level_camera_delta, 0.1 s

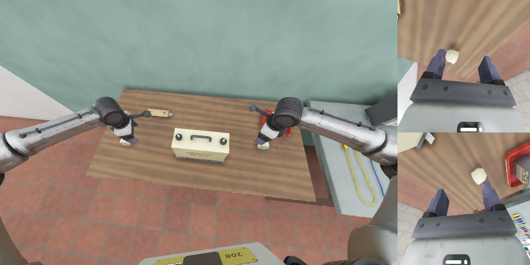R 280 531 228, 0 100 0, 60 1 80, 70. L -301 553 247, 0 100 0, 22 0 -98, 70. Base. Head -7 66. Camera 740, 0 91 41, 100 0 0

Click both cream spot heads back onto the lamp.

R540536506501462500500 L445531506500525500500 B500500500
